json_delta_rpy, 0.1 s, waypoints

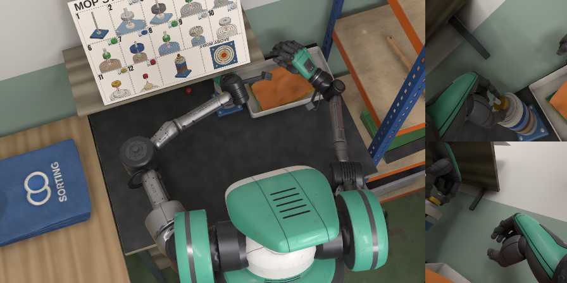R 710 -119 134, 62 71 -34, 27 21 94, 20, tips 15 29 124, 21 64 125, 4 65 125, -12 64 122, -28 67 109. L 629 57 172, 22 4 -98, -95 -24 -22, 17, tips 16 -23 124, 17 -67 126, 7 -44 69, -10 -41 63, -22 -41 56. Base. Camera -278 143 1709, 41 -1 -91, -12 -99 -4

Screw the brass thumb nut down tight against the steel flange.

{"right": {"position": {"x": 0.5, "y": 0.2, "z": -0.4}, "rotation": {"roll": -0.4, "pitch": 0.6, "yaw": -0.1}, "grip": 0.20, "thumb": {"thumb_x": 0.0, "thumb_y": -0.1, "thumb_z": 0.4}, "index": {"index_x": 0.0, "index_y": 0.2, "index_z": 0.0}, "middle": {"middle_x": 0.0, "middle_y": 0.1, "middle_z": 0.0}, "ring": {"ring_x": 0.0, "ring_y": 0.2, "ring_z": 0.1}, "little": {"little_x": 0.1, "little_y": -0.1, "little_z": 0.0}}, "left": {"position": {"x": 0.4, "y": 0.0, "z": -1.6}, "rotation": {"roll": 0.0, "pitch": 0.1, "yaw": -0.3}, "grip": 0.19, "thumb": {"thumb_x": -3.6, "thumb_y": 2.2, "thumb_z": -0.2}, "index": {"index_x": 1.1, "index_y": -3.3, "index_z": -0.1}, "middle": {"middle_x": -0.1, "middle_y": -0.1, "middle_z": -0.6}, "ring": {"ring_x": 0.0, "ring_y": 0.0, "ring_z": 0.2}, "little": {"little_x": 0.8, "little_y": -0.1, "little_z": -0.8}}, "base": {"forward": -0.1, "left": -0.3, "turn_left": 0.0}}
